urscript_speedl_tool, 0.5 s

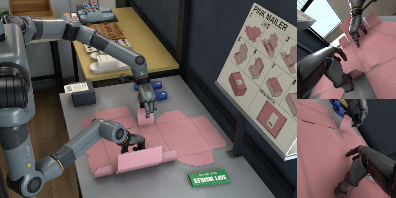R -49 1038 1153, 11 99 -5, 62 -3 78, 73, tips 17 -16 120, 29 103 124, 6 44 75, -13 40 67. L 0 986 1372, 6 99 -16, -39 17 91, 33, tips 18 -12 110, 27 -79 112, 6 -44 75, -13 -40 67. Base. Camera 1053, 1 55 84, 100 -1 0

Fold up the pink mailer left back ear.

speedl(in_tool([0.000, 0.000, 0.000, 0.00, 0.00, 0.00]), a=5) # right
rq_move(102) # right
set_thumb([0.000, 0.000, 0.000]) # right
set_index([0.000, 0.000, 0.000]) # right
set_middle([0.000, 0.000, 0.000]) # right
set_ring([0.000, 0.000, 0.000]) # right
speedl(in_tool([0.011, -0.112, 0.059, 0.00, 0.00, 0.00]), a=5) # left
rq_move(169) # left
set_thumb([-0.002, 0.001, 0.000]) # left
set_index([0.000, 0.000, 0.000]) # left
set_middle([0.000, 0.000, 0.000]) # left
set_ring([0.000, 0.000, 0.000]) # left
set_base([0.000, 0.000, 0.000])
